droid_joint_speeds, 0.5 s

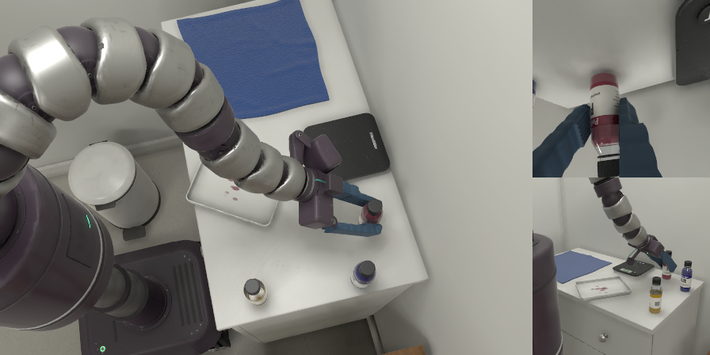R joints 20 21 -27 26 25 -11 27, 716 -70 65, 71 -18 -68, 25 97 0, 39. Torso joints 439. Camera 500 -338 1041, 2 37 -93, 97 -22 -7

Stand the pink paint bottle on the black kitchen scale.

[-0.09, -0.05, 0.05, 0.03, -0.19, 0.02, 0.16, 0.75, 0.000]
